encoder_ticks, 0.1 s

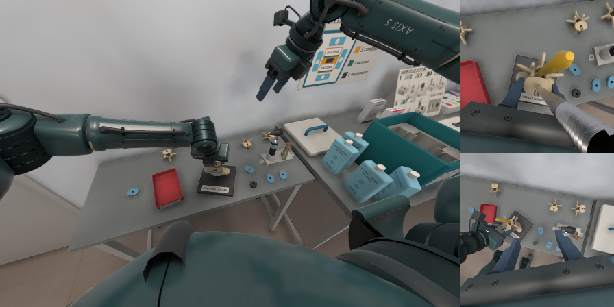R joints 114 62 -90 108 -82 83 22, 483 -252 375, 37 19 -91, 44 -90 -1, 66. L joints 93 6 -107 94 66 -64 -107, 480 -77 146, 40 -17 -90, -39 -92 -1, 48. Torso joints 396. Base. Camera 106 -23 565, 67 -20 -72, -29 -96 0
3341,2749,1018,3271,1120,2992,2296,66,3101,2118,831,3114,2795,1321,833,48,396,0,0,2048

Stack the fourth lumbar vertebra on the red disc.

3341,2749,1019,3272,1120,2992,2296,66,3101,2116,832,3112,2795,1320,834,66,396,0,0,2048
